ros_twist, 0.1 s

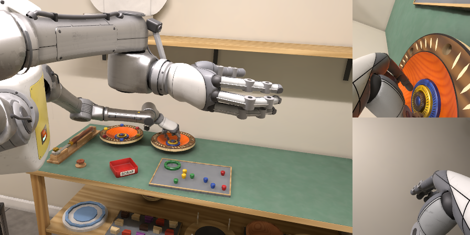R 552 -477 637, 100 -1 0, -1 -99 -13, 104, tips 9 -10 133, 25 112 135, 7 113 135, -11 113 131. L 699 570 48, 28 41 -87, -86 51 -3, 27, tips 14 -21 134, 16 -81 136, 7 -47 80, -11 -44 71. Base. Camera 285 -930 749, 26 90 -34, 96 -26 4

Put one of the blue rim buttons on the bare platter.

right_twist: {linear: {x: 0.000, y: 0.000, z: 0.000}, angular: {x: 0.00, y: 0.00, z: 0.00}}
right_gripper: {position: 0.104}
right_thumb: {thumb_x: 0.000, thumb_y: 0.000, thumb_z: 0.000}
right_index: {index_x: 0.000, index_y: 0.000, index_z: 0.000}
right_middle: {middle_x: 0.000, middle_y: 0.000, middle_z: 0.000}
right_ring: {ring_x: 0.000, ring_y: 0.000, ring_z: 0.000}
left_twist: {linear: {x: 0.004, y: -0.070, z: 0.106}, angular: {x: 0.00, y: 0.00, z: 0.00}}
left_gripper: {position: 0.023}
left_thumb: {thumb_x: 0.010, thumb_y: -0.057, thumb_z: 0.000}
left_index: {index_x: 0.000, index_y: 0.065, index_z: 0.000}
left_middle: {middle_x: 0.000, middle_y: 0.000, middle_z: 0.000}
left_ring: {ring_x: 0.000, ring_y: 0.000, ring_z: 0.000}
cmd_vel: {linear: {x: 0.000, y: 0.000}, angular: {z: 0.00}}
